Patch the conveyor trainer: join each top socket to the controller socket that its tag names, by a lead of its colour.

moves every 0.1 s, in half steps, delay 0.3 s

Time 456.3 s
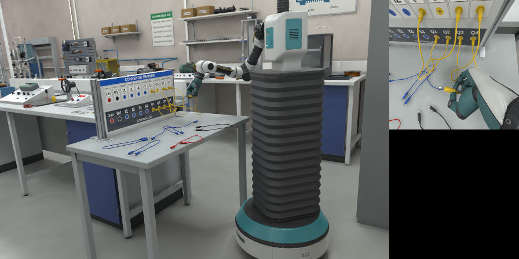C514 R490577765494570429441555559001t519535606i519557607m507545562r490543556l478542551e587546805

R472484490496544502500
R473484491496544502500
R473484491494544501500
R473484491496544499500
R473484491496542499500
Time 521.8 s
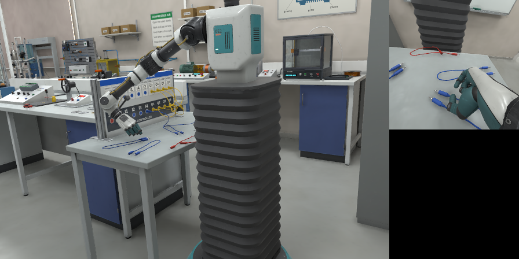C514 R420608667539587529560500420008t517530606i518564608m507544574r490540566l479539559e446517673

R541508525494502511500
R547512528493500512500
R545516526493500512500
R542520524492502509500
R535526520
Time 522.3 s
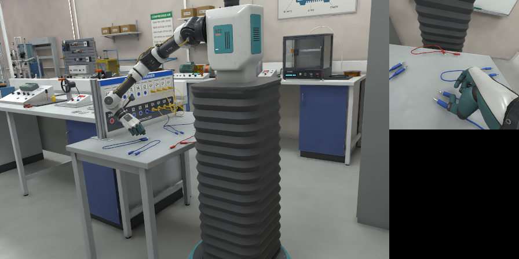C514 R425610671535590526559500419008t517530606i518564608m507544574r490540566l479539559e446512676

R529530515
R517528508
R509520502
R499510494
R493502489t500501500
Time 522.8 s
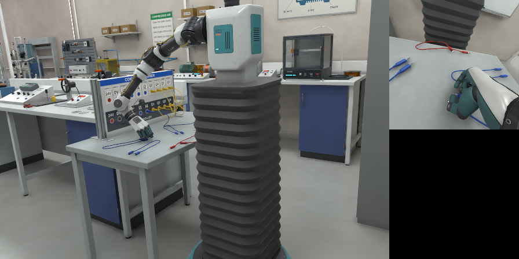C514 R433617676531593522558500419008t517530606i518564608m507544574r490540566l479539559e449509680

R486500486
R483498483
R481498482t497500501
R479498481
R481498482t496499501
